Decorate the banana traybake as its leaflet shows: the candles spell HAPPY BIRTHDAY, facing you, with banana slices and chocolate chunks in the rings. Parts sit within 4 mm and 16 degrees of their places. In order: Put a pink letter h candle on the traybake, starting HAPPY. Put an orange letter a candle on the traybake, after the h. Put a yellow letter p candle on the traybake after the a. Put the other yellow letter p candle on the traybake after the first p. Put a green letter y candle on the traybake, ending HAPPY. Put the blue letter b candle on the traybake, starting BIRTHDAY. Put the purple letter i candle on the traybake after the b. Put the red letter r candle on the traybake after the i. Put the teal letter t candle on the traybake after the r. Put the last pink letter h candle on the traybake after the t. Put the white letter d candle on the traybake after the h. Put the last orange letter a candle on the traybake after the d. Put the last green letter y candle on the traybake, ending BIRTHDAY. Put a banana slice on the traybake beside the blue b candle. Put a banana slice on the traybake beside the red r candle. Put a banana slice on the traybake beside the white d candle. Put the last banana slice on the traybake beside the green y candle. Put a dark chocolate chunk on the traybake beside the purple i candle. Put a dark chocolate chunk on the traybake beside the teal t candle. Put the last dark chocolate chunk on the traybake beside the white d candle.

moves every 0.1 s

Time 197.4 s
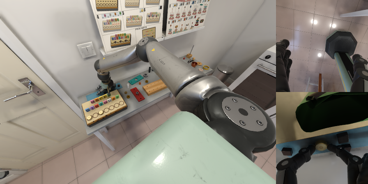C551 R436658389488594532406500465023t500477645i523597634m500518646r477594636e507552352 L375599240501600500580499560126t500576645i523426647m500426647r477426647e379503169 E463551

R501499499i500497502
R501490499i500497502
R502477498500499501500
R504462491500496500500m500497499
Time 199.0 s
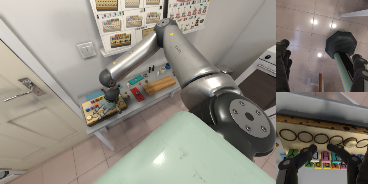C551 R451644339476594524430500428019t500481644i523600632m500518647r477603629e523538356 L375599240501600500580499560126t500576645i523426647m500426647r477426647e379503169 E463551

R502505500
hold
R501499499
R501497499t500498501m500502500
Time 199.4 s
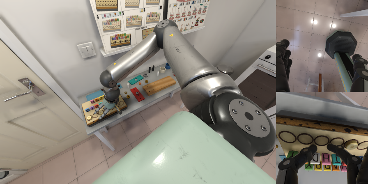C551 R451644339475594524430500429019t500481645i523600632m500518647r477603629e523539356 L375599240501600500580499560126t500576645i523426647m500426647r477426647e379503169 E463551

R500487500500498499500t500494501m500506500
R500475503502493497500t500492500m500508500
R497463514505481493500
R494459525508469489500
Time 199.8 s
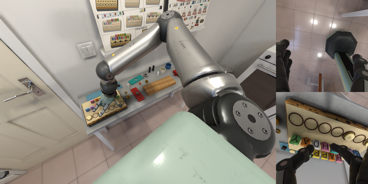C551 R449632344477594524447509416034t500474645i523600632m500525647r477603629e524532355 L375599240501600500580499560126t500576645i523426647m500426647r477426647e379503169 E463551

R491468535510461487500e501473493
R489483540510459486500
R489493538510458485500
R490498535510457485500
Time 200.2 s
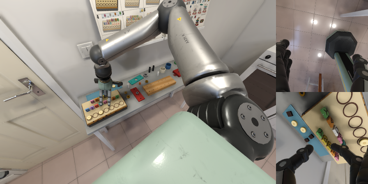C551 R445626360482595525510527404036t500473645i523600632m500526647r477603629e523523352 L375599240501600500580499560126t500576645i523426647m500426647r477426647e379503169 E463551

R492501533509457485500
R493503531509457485500e484503497
R493506530508457485500e480504496
R493510531508457484500e480512498
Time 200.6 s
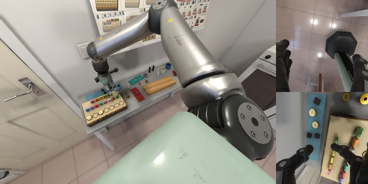C551 R441628374488596527572527436036t500473645i523600632m500526647r477603629e516523351 L375599240501600500580499560126t500576645i523426647m500426647r477426647e379503169 E463551

R492516531507457484500e480522500
R492524529506458484500e479526499
R493535527506458485500e476532498
R495543522505461486500e477537497
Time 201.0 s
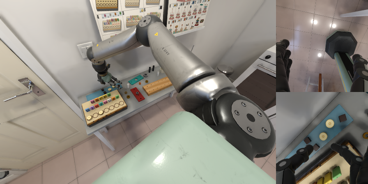C551 R437641387493596528599509494036t500473645i523600632m500526647r477603629e507534350 L375599239501600500580499560126t500576645i523426647m500426647r477426647e379503169 E463551

R498540513503470489500e482535497
R500530505502481493500e490528498
R501516500502491497500e495518499
hold
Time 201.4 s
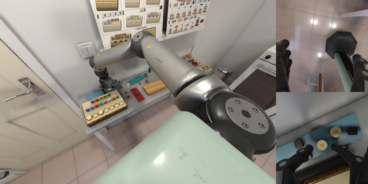C551 R436652389495596529598500519036t500473645i523600632m500526647r477603629e502546349 L375599239501600500580499560126t500576645i523426647m500426647r477426647e379503168 E463551

hold
hold
hold
hold
R502507500
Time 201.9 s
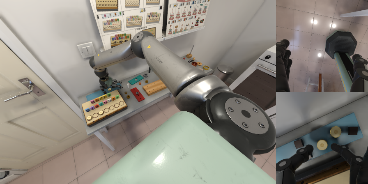C551 R437653389495596529598500518036t500473645i523600632m500526647r477603629e502546349 L375599239501600500580499560126t500576645i523426647m500426647r477426647e379503169 E463551

R503513501t500501500i500503497m500498500
R502513501500499500500t500504500m500495500
R501509501m500495500
R501506499t500504500m500495500
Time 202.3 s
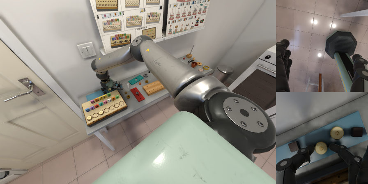C551 R437658390495596529598500519029t500475645i523599632m500522647r477603629e501549349 L375599239501600500580499560126t500576645i523426647m500426647r477426647e379503169 E463551

R501502499t500504500m500496500
Rt500501500i500503497m500498499
R502502499t500502500i500501499m500496499r500497503
R504502496498500500500t500502500m500496499r500495504
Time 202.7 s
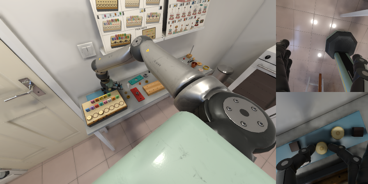C551 R437658390494596529598500519025t500477645i523598633m500519646r477602630e501549349 L375599240501600500580499560126t500576645i523426647m500426647r477426647e379503169 E463551

R506502494496500499500i500500499r500495504
R507501492495500499500i500500499
R507501492495500499500i500501499m500498500r500498502
R505501495t500501500m500499500r500501500
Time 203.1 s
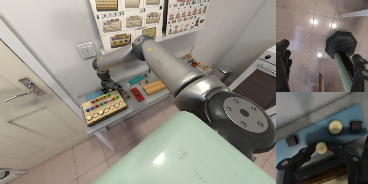C551 R438658387495597523598501519024t500477645i523594636m500519646r477598633e503549350 L375599240501600500580499560126t500576645i523426647m500426647r477426647e379503169 E463551

R503500497499500499500t500499500m500501500r500501499
R502498498r500501499
R501496499t500498500m500502500r500503497
Rm500502500r500504497
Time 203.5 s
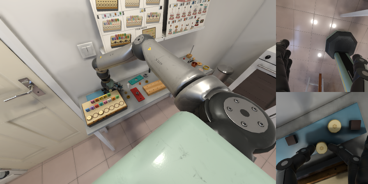C551 R439657386496597522598500519026t500476645i523595636m500520646r477596635e503548350 L375599239501600500580499560126t500576645i523426647m500426647r477426647e379503169 E463551

Rt500496500i500505496m500505500
Rm500505500r500504497
Rr500504496
Rt500502500i500505495m500498500r500504496
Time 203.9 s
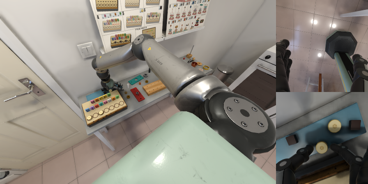C551 R439657386496597522598500519034t500473645i523599633m500525646r477600631e503548350 L375599239501600500580499560126t500576645i523426647m500426647r477426647e379503169 E463551

R502501499t500505500m500496500r500503497
R502503499
R502503499t500505500m500496500
R502502500t500502499m500497499r500500501
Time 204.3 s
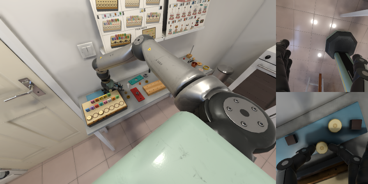C551 R439658386495597522598500519026t500477645i523598633m500521646r477602629e503549350 L375599239501600500580499560126t500576645i523426647m500426647r477426647e379503169 E463551

Rt500502499i500502498m500496499r500496503
Rt500502499i500501499r500494505
Ri500501499r500496503
Ri500501499
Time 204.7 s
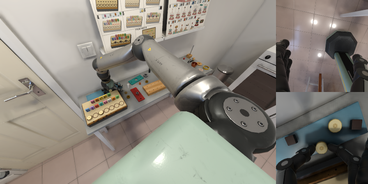C551 R439658386495597522598501519024t500477644i523595636m500519646r477594637e503549350 L375599240501600500580499560126t500576645i523426647m500426647r477426647e379503169 E463551

Rr500503497
hold
R502500499r500504497
R502491499
R502479498
R503464492500502500500
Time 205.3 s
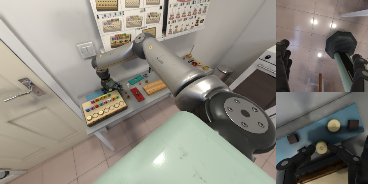C551 R439654386495597522598500519024t500478644i523594636m500519646r477597634e504546350 L375599239501600500580499560126t500576645i523426647m500426647r477426647e379503168 E463551

R506454484499503500500t500502500
R509457472499504500500
R511465461500505500500
R513476453500505499500
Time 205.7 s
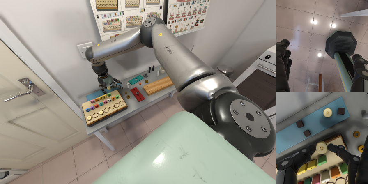C551 R442636374496597523599501513023t500478644i523594636m500519646r477597634e511534352 L375599239501600500580499560126t500576645i523426647m500426647r477426647e379503169 E463551

R514485449499506499500
R515493447499506500500e501491498
R515500447500505500500
R514512451500504499500
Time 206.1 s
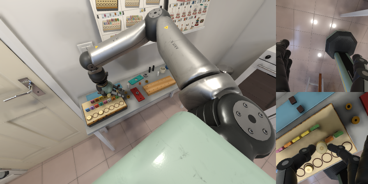C551 R448632352498597523600501505023t500478645i523594636m500519646r477597634e513530351 L375599239501600500580499560126t500576645i523426647m500426647r477426647e379503169 E463551

R512523457499504499500
R507527474
R504526490499501500500
R502516498
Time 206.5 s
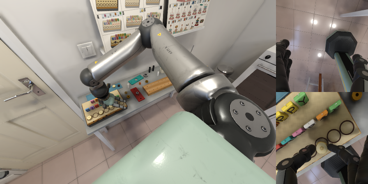C551 R451643340500597522600500501023t500478644i523594636m500519646r477597634e508537351 L375599240501600500580499560126t500576645i523426647m500426647r477426647e379503169 E463551

hold
hold
hold
hold
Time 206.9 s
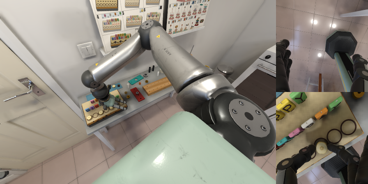C551 R451644340500598522600500501023t500478644i523594636m500519646r477597634e508537351 L375599240501600500580499560126t500576645i523426647m500426647r477426647e379503169 E463551

hold
hold
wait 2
R501501501
R500503501
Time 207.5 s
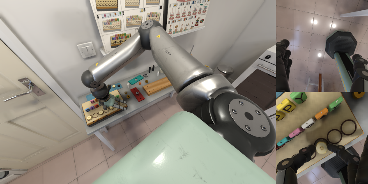C551 R451645340500598522600500501023t500478644i523594636m500519646r477597634e508538351 L375599240501600500580499560126t500576645i523426647m500426647r477426647e379503169 E463551

R500504500
R501503500i500502498
R501502500t500501500i500501499m500499500
R501502500t500499500i500501500m500501500
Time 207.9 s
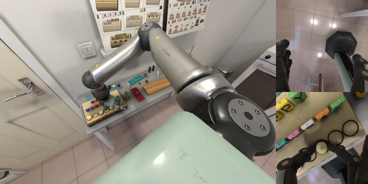C551 R451646340500598522600500501023t500478645i523593637m500519646r477597634e508539351 L375599240501600500580499560126t500576645i523426647m500426647r477426647e379503169 E463551

hold
Rt500498500m500501500
Ri500501500m500501500
Rt500496500i500498501m500503500
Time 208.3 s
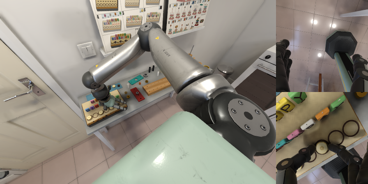C551 R450647340500598522600500501025t500477644i523594636m500520646r477597634e507539351 L375599240501600500580499560126t500576645i523426647m500426647r477426647e379503169 E463551

Rt500496500i500499501
Rt500496500i500501500
R502499499t500496500m500502500
R502493500501500500500t500496500
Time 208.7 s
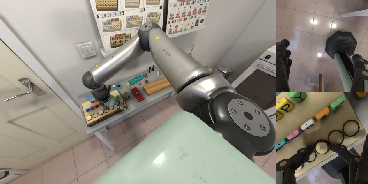C551 R451647340500598522600500501032t500474644i523593637m500523646r477597634e508539351 L375599240501600500580499560126t500576645i523426647m500426647r477426647e379503169 E463551

R501480502501499500500t500498500
R499471512501497501500t500500501i500506496m500501500r500503498
R497470535503493502500m500502500r500504497
R496475555505488502500i500506495r500504496
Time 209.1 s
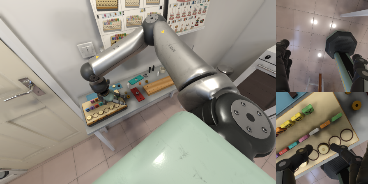C551 R450636348497597525600501507035t500472645i523596635m500525646r477599633e513533352 L375599240501600500580499560126t500576645i523426647m500426647r477426647e379503169 E463551

R495487566506484503500i500506495r500504497e522492505
R494499569508482503500e520498505
R494506570510481503500
R495515565510482503500i500501499r500501499
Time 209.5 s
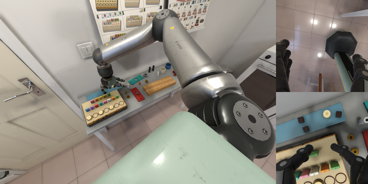C551 R446634377486593533594502533036t500472645i523602630m500526646r477602630e521531354 L375599240501600500580499560126t500576645i523426647m500426647r477426647e379503169 E463551

R495528559510484503500i500501499e508530507
R496537548508488502500e503536505
R499538528505493501500
R500529511504496501500
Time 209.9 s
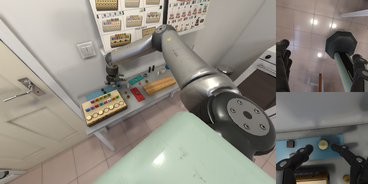C551 R444649398478589539587500550036t500472645i523603629m500526646r477602629e522544356 L375599239501600500580499560126t500576645i523426647m500426647r477426647e379503168 E463551

R500514501
hold
hold
hold
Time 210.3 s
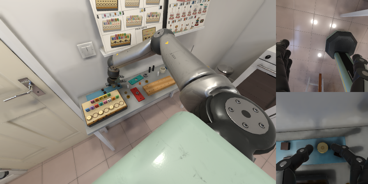C551 R444652398476588540586500551036t500472645i523603629m500526646r477603629e522546356 L375599239501600500580499560126t500576645i523426647m500426647r477426647e379503169 E463551

hold
hold
R501500499
hold
hold
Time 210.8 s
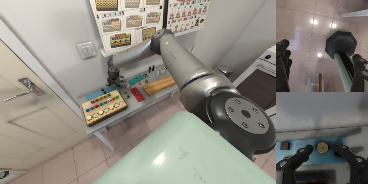C551 R444652398476588540586500551036t500472645i523603629m500526646r477603629e522546356 L375599239501600500580499560126t500576645i523426647m500426647r477426647e379503169 E463551

R501505499500495500500e504509502
R501511499500490500500t500503500m500499501e510516503
R502513500500493501500t500506500m500496501e506515500
R502512499m500495500e500509500
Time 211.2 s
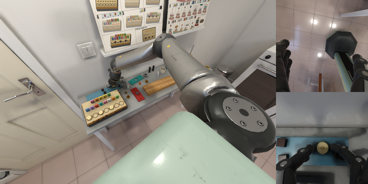C551 R444657398473588538581500559033t500474645i523603629m500525647r477603629e525551357 L375599239501600500580499560126t500576645i523426647m500426647r477426647e379503169 E463551

R501505499t500505500m500494500e496503499
R501503498t500503499i500499501m500495499r500499501e497505499
Rt500503499i500497503m500495499r500496504
Rt500503499i500496504r500494505
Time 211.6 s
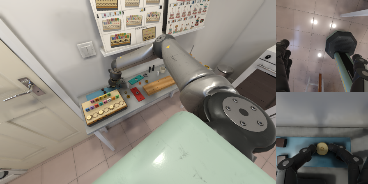C551 R443657398472588538581501559024t500479645i523602630m500520647r477602630e525551357 L375598240501600500580499560126t500576645i523426647m500426647r477426647e379503169 E463551

hold
hold
R503492499500500499500i500498501r500497502
R504481497
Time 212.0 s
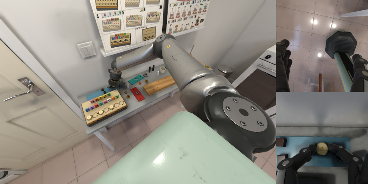C551 R444656398472588538581500559022t500479644i523598633m500519646r477596635e525550357 L375598240501600500580499560126t500576645i523426647m500426647r477426647e379503169 E463551

R505465490500501500500i500498502m500497499r500498502
R510458479t500502500i500496503r500498501
R516462467500502500500t500499501i500505495m500500501r500508494
R521472458500503500500m500501501
